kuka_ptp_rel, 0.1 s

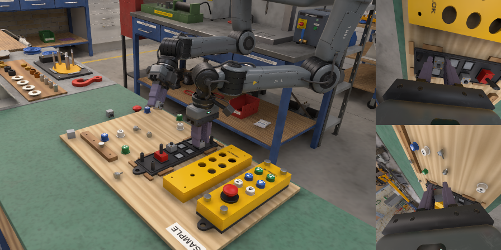R joints -9 -9 3 106 -37 -59 -75, 483 -102 116, 54 37 -75, -77 -13 -62, 23. L joints 4 -3 -22 91 -5 -96 -57, 425 78 52, -1 0 -100, 99 11 -1, 30. Torso joints 600. Base. Camera 986 750 565, -53 -71 -47, -81 58 5

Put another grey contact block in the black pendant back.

R: PTP_REL {A1 0.38, A2 -0.14, A3 0.50, A4 -1.89, A5 -4.77, A6 7.15, A7 2.51}
R: GRIP(0.8)
L: PTP_REL {A1 -0.12, A2 0.14, A3 0.18, A4 0.27, A5 -0.06, A6 -0.16, A7 -0.13}
